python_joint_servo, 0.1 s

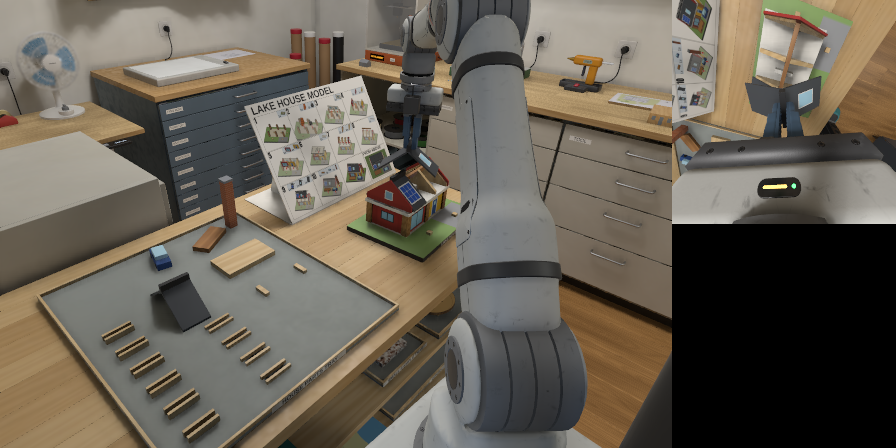R joints 41 39 69 0 73 19, 545 -422 214, 0 0 -100, -87 -49 0, 7. Torso joints 552. Base. Camera -56 345 585, 63 -57 -52, -67 -74 1
arm.servo_j([0.717, 0.674, 1.198, 0.001, 1.271, 0.338])
arm.gripper.move(0.007)
torso.move(0.552)
base.move(0.000, 0.000, 0.000)

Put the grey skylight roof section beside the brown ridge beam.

arm.servo_j([0.730, 0.736, 1.124, 0.002, 1.284, 0.500])
arm.gripper.move(0.000)
